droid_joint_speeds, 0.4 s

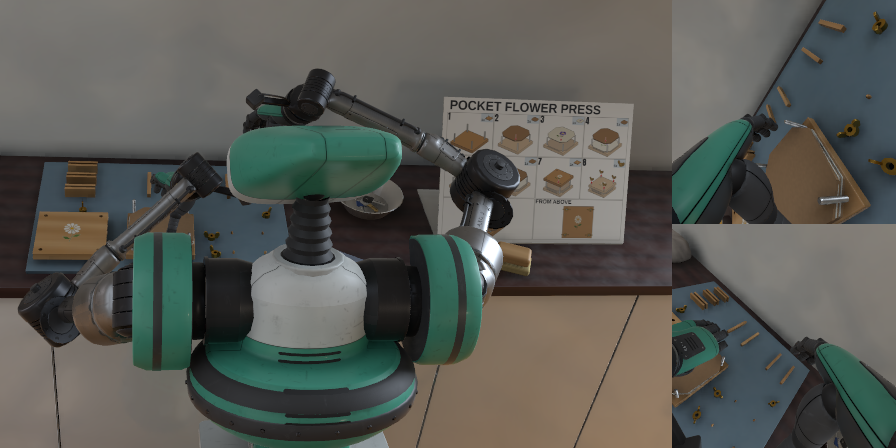R joints 110 31 -73 103 70 -81 58, 563 15 211, -2 14 -99, 96 27 1, 96, tips 15 -27 114, 21 121 114, 4 121 116, -12 122 112, -29 118 91. L joints 56 34 -39 119 14 -105 32, 560 185 58, 4 34 -94, -100 2 -3, 96, tips 14 28 114, 21 -121 115, 4 -120 116, -13 -121 112, -28 -118 92. Torso joints 127. Base. Camera -918 218 1184, 78 -19 -60, -15 -98 12

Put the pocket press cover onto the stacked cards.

[0.00, 0.00, 0.00, 0.00, 0.00, 0.00, 0.00, 0.00, 0.000, 0.000, 0.000, 0.000, 0.000, 0.000, 0.000, 0.000, 0.000, 0.000, 0.000, 0.000, 0.000, 0.000, 0.000, 0.05, -0.01, 0.04, 0.02, 0.04, -0.07, -0.03, 0.00, 0.001, 0.003, -0.003, 0.000, -0.005, -0.004, 0.000, -0.005, -0.005, 0.001, -0.006, -0.003, -0.001, -0.004, -0.004, 0.000, 0.000, 0.000, 0.000]
